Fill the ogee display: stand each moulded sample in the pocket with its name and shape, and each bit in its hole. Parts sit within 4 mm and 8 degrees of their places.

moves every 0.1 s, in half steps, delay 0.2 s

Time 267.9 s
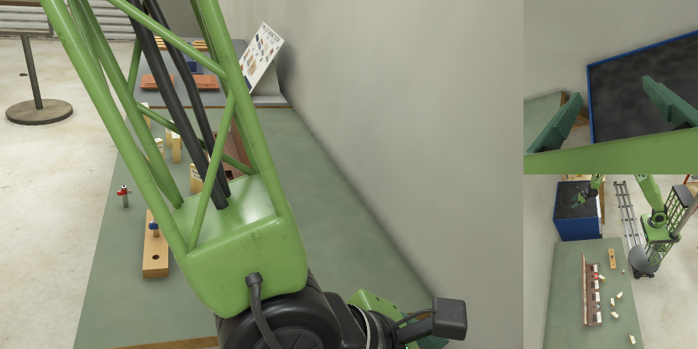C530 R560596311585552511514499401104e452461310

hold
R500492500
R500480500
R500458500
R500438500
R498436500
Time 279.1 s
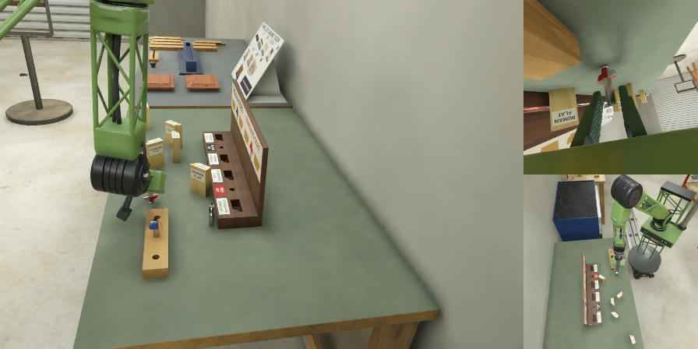C530 R439644472502561579400499503027e439489424

R500500500
hold
hold
hold
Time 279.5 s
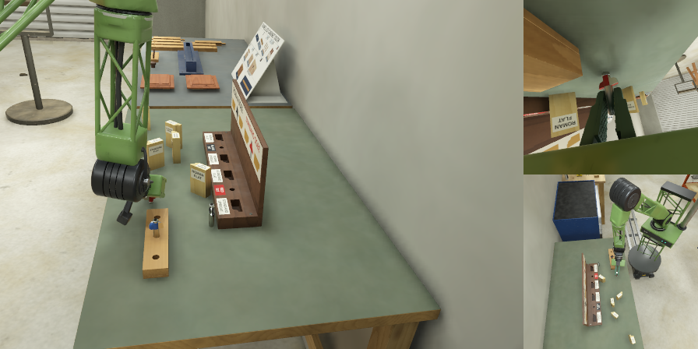C530 R439644472502561579400499503012e440490424

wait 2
R500486500
R498476500498498498500
R496474502491492493500
R494482506481484488500
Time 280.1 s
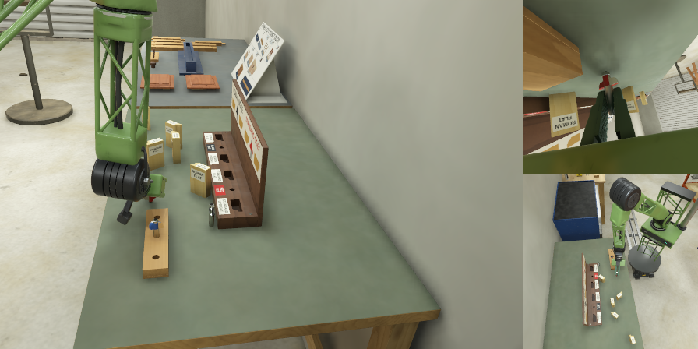C530 R439643472502561579400500503012e438487423

R492488505473480486500
R490492503471480484500
R492496503471480484500
R492498503471482484500
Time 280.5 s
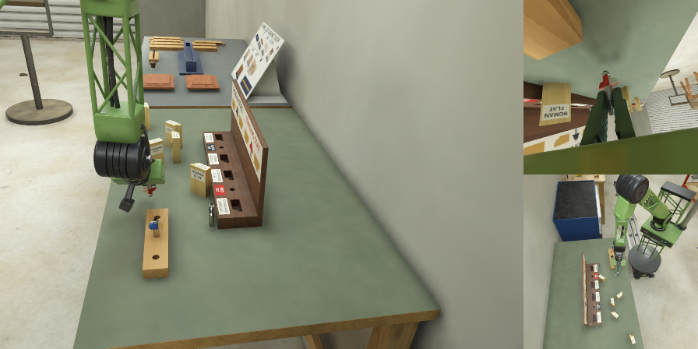C530 R438639473499572569401508491012e428478420

R494496504471482482500
R494496504471482482500
R496496504473482482500
R494496504473482482500
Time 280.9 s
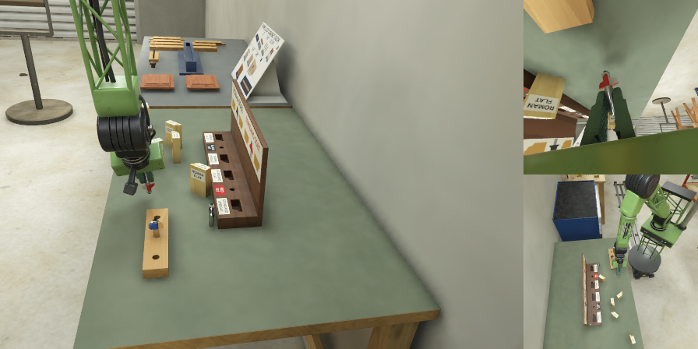C530 R436639474500585553405516475012e418472421

R494498506471484482500
R496498504471484482500
R498500504472484480500
R498502504472484480500
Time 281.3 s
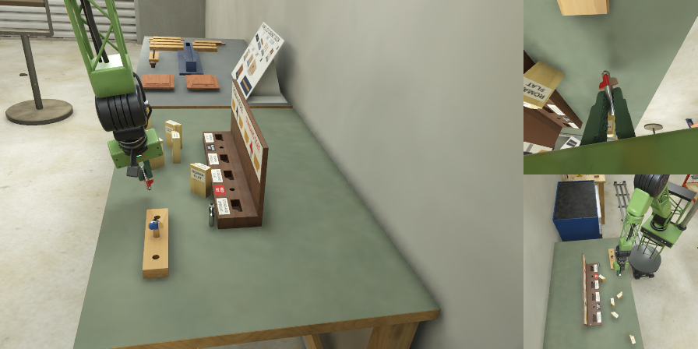C530 R435638475506594535411521459012e409469424

R496506504472486480500
R498508500472486480500
R500510500472486480500
R502510498470486480500
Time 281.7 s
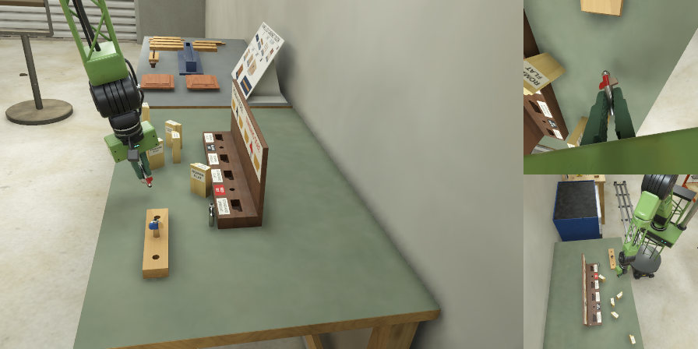C530 R435639475517597516420523445012e401470431

R502512498470488480500
R504512496470488480500
R504510494472488480500
R504510496472488480500
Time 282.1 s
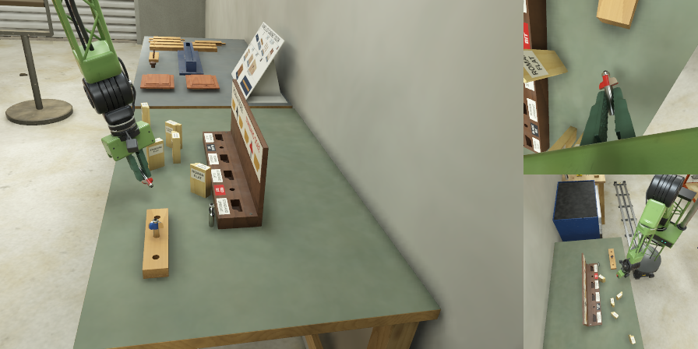C530 R435642475530595497429520432012e396475440

R504510496472488478500
R506508496470490478500
R506508494470490478500
R504506494472490478500
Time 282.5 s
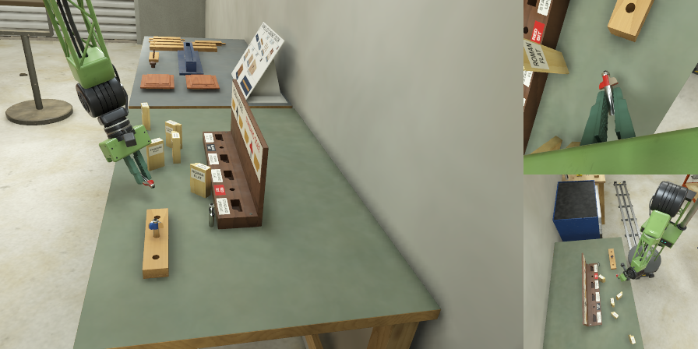C530 R436644474547586478440514422012e391482449

R504508496472488478500
R506506496474490478500
R506510496476492480500
R504510496479492482500
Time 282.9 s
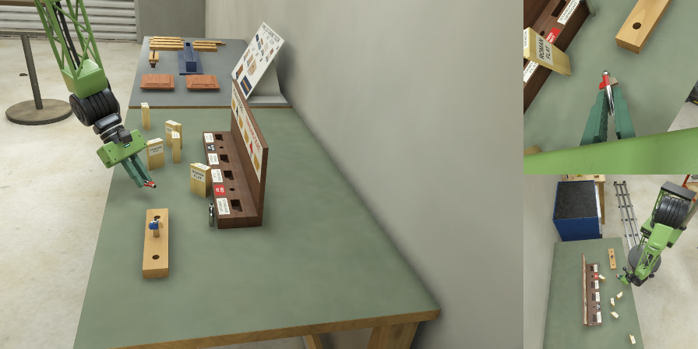C530 R437645473560573467447506416012e387491459

R502514498485496489500
R500516500
R500512500498500500500
hold
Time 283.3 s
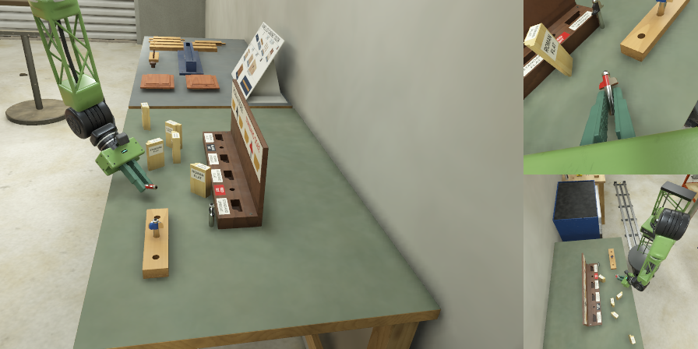C530 R438648472568562461450500413012e385498466

hold
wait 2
R498502500
R500504500
R500506500
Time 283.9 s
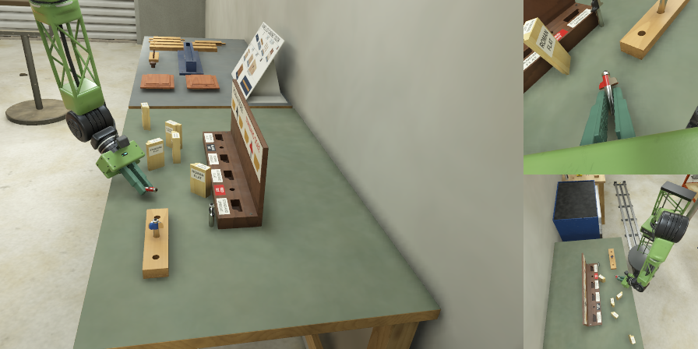C530 R438649472568562461450500413012e385499466

R500508500
R500508500500498498500
R500506500
hold
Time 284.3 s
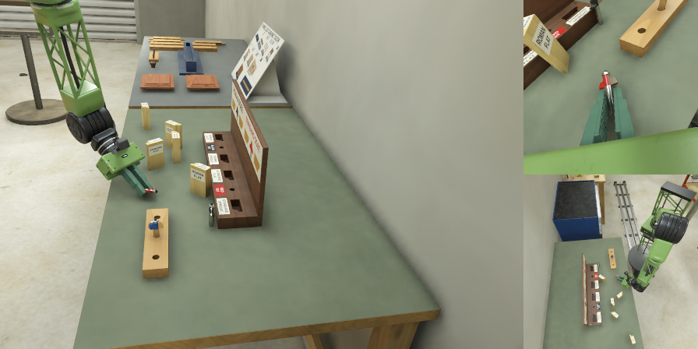C530 R438651472569562461451500413012e385500467

R500500500500500500515
R500498500
R500496500
hold
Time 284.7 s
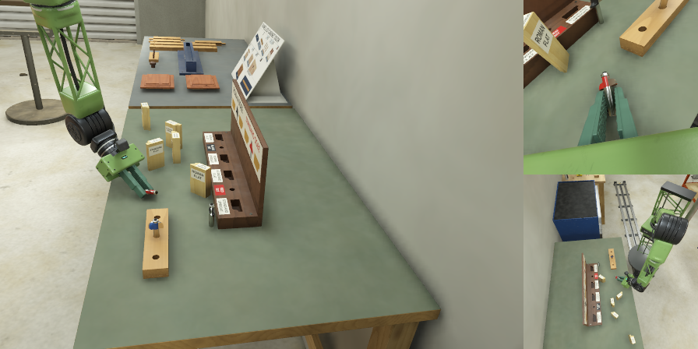C530 R438651473569561462451500413025e385501467

hold
hold
R492490503
R483478511
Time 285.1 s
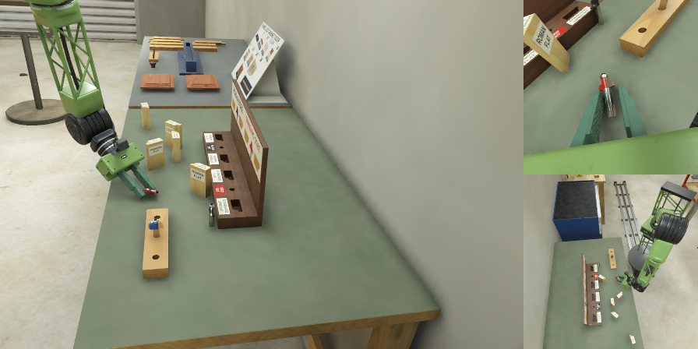C530 R438651472569561462451500413027e385500467

R466458519
R456444525500502500500
R458436521500506500500
R471442512500512502525
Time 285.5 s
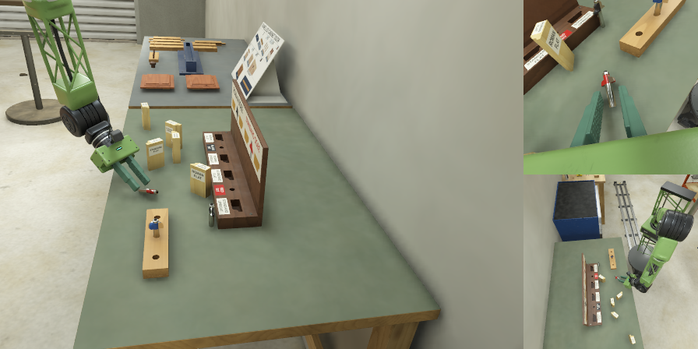C530 R432643476569561461451500413027e379494464

R488458499500524502500
R496472494502534502500
R503482490502538502500
R503484488502538502500
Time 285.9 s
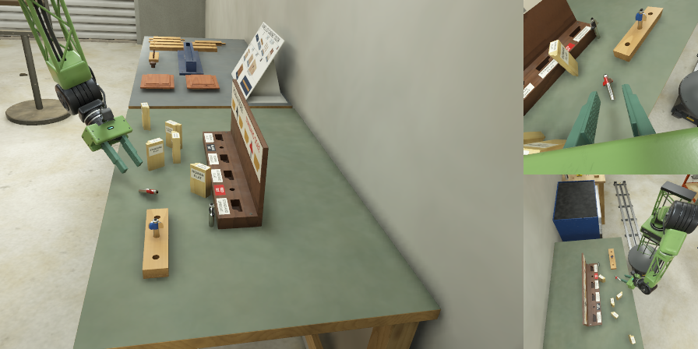C530 R428633477561563451438500422051e377489460

R505486486502538502500
R505490488500538502500
R505490486500538500500
R507490489502538500500
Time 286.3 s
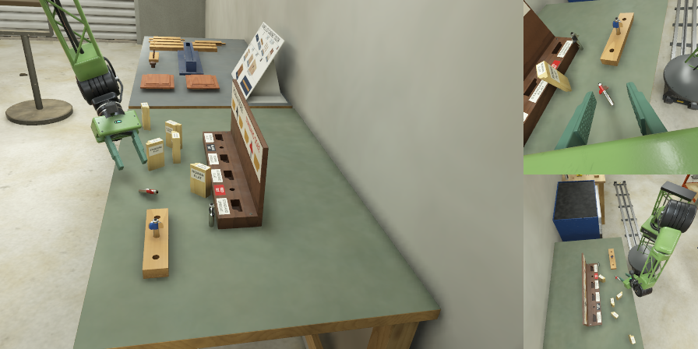C530 R429630474544564437418500442052e383489459

R507490489502540502500
R507492489502538502500
R507494491502538500500
R507492489502538500500
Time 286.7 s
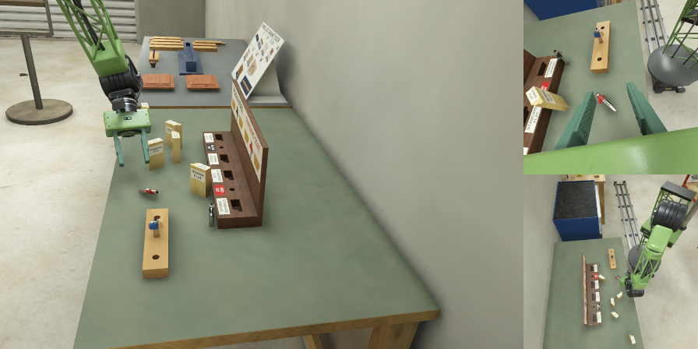C530 R430628472522565428404500471052e391491457

R507494491502538502500
R507496491502538500500
R507494491502538500500
R507494491502538500500
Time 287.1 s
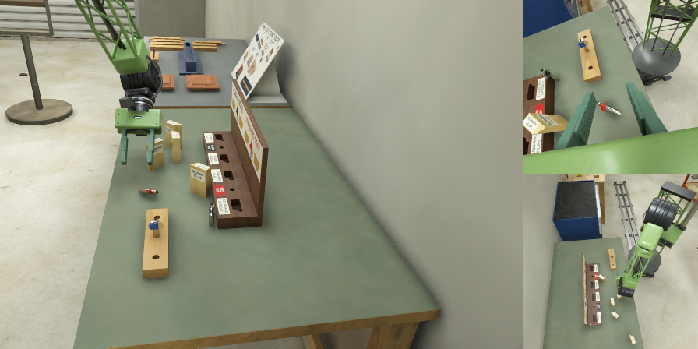C530 R432626470501567426400500498052e400492454

R507496493502538500500
R508496495504538500500
R508496495502540500500
R508494495502540500500
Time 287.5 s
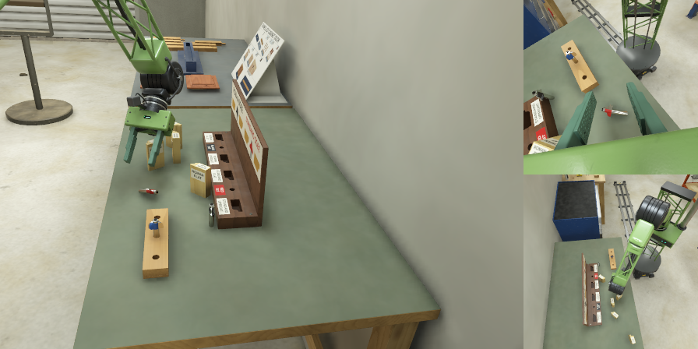C530 R433626468483568429403500523052e409492450

R508498497502538500500
R508496495502538498500
R508496495502538498500
R510496497502538498500
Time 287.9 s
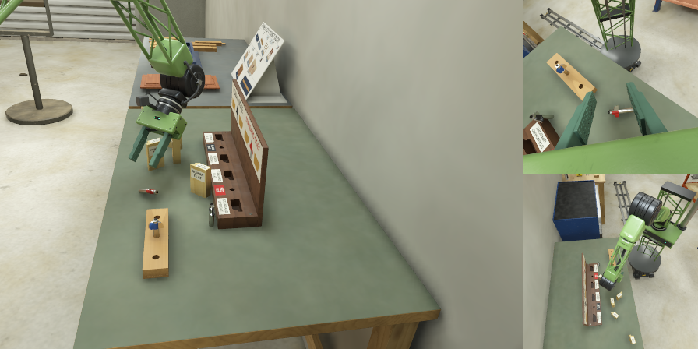C530 R435624467462569439415500553052e417492445

R510498499502538500500
R510498499502538500500
R510498497502538498500
R512498497502538498500
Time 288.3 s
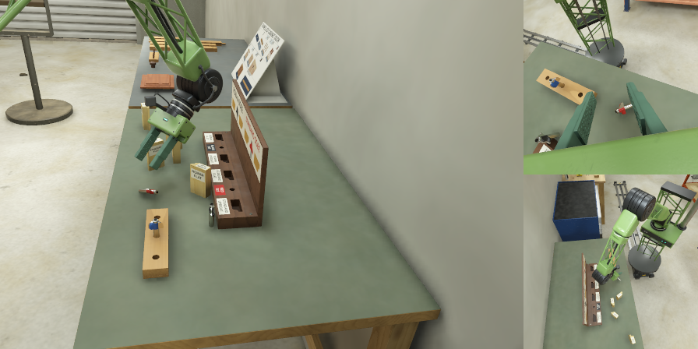C530 R437624467447570452433500574052e424491439

R512498499502538498500
R514500499502538498500
R512498499502538498500
R514500499502538498500
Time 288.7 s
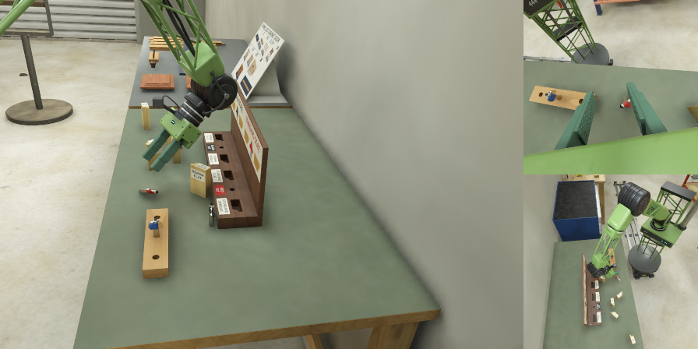C530 R439624466438572467453500588052e430489432

R516500501500538498500
R516502499500538498500
R516506499500538498500
R516506499500538496500
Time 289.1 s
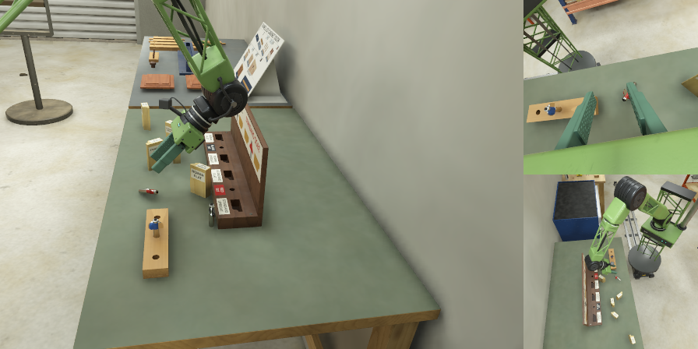C530 R442624466433573486479500598052e435487425

R514510501500540496500
R514512503502540496500
R512514503500538498500
R510516505500538498500
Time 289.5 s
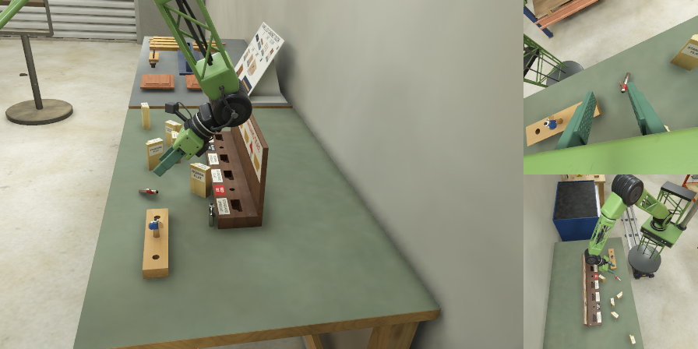C530 R445626466433574506508500600052e439484418

R506520506500538498500
R503522508500536498500
R499530510498532498500
R491538511498526498500
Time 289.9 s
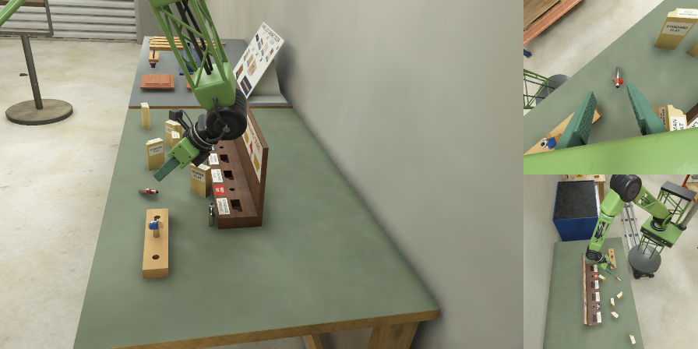C530 R447630468438575523535500594052e441483415

R487536511500516498500
R487528507
R492514503
hold
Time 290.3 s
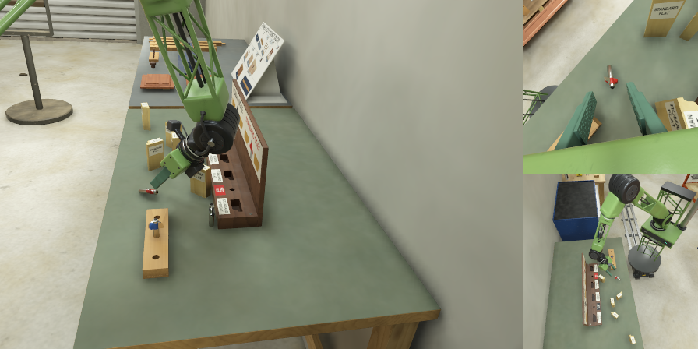C530 R445637470442576530547500588052e442486417

hold
hold
hold
R496508502
R490518505
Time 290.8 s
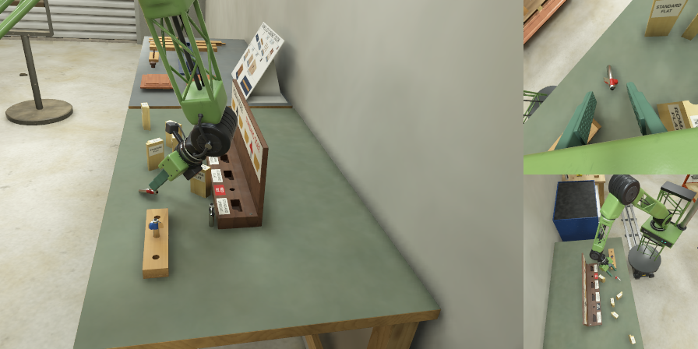C530 R444638470442576530547500588052e442486417

R479532512500502500500
R471542516
R467544517500502500500
R469540518
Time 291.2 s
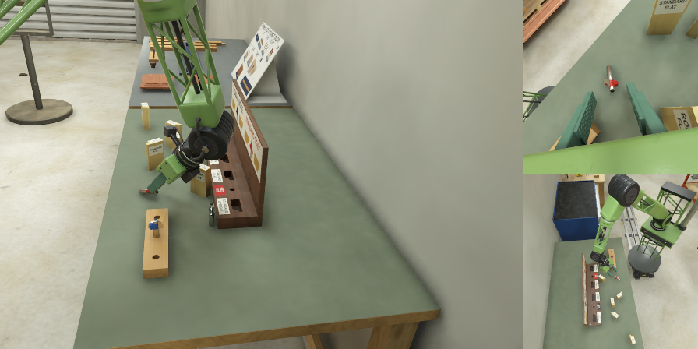C530 R440644472443576531547500588052e442490421

R477530512
R485518507500500500475
hold
R498498500
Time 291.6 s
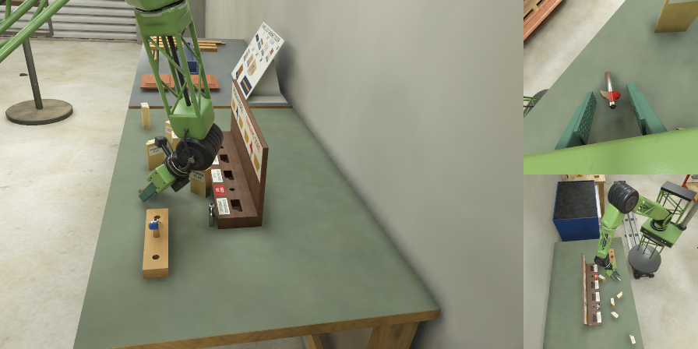C530 R436650475443576531548500588052e442494427

hold
R500498500
hold
hold
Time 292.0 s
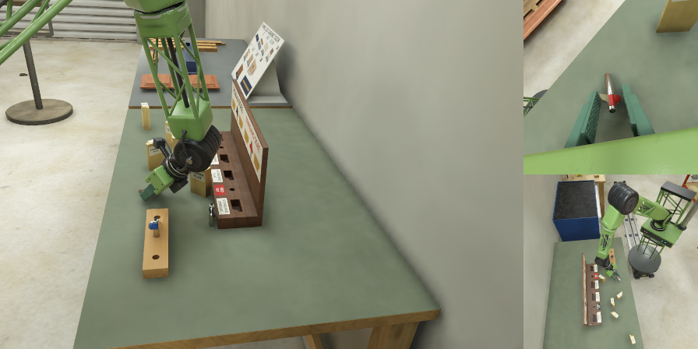C530 R435650475443576531548500588036e442494427

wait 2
R500486500
R502472500500498498500
R504460498501492488500
R508454499502484480500
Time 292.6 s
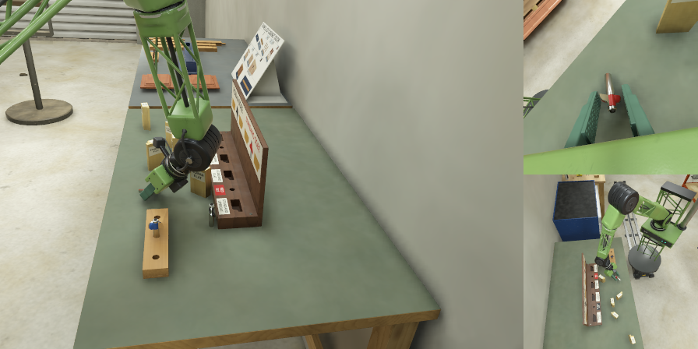C530 R435648475443576531548500588036e440492425

R510456497502478474500
R514462497500476472500
R514466497500476472500
R518466497500476470500
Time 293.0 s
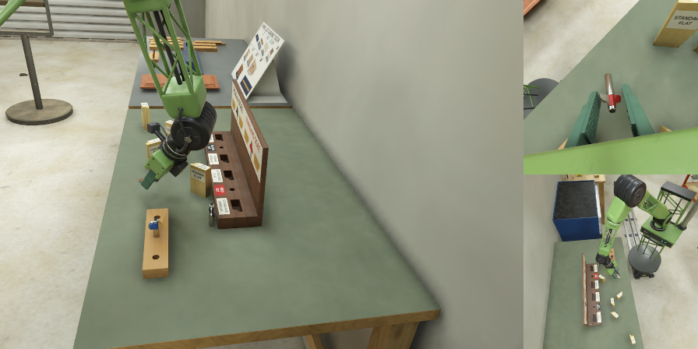C530 R437639474452584526536492593036e431481422

R522468498500476470500
R526468500502476470500
R530468500502476470500
R534468501502476470500
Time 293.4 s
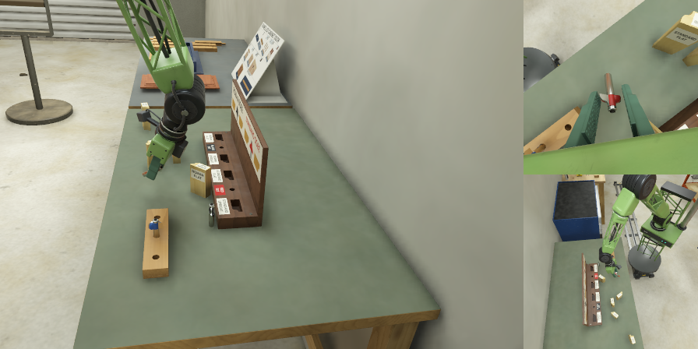C530 R441632474467592518516487598036e422473419

R538472501503476468500
R542474503503476468500
R544474504502476470500
R548478504502476470500
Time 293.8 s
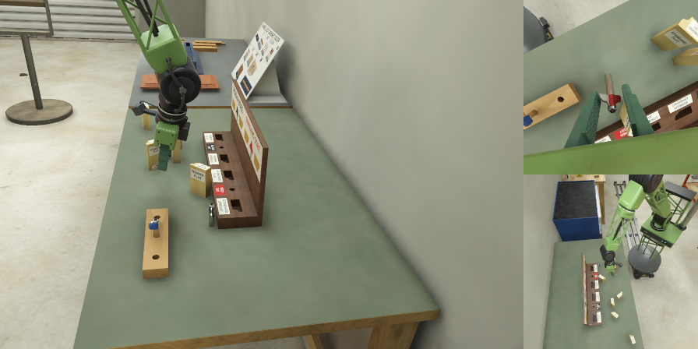C530 R449626474485598516495483598036e416467416

R552482504502476470500
R554484504504476470500
R558488507504476470500
R558488507504476470500
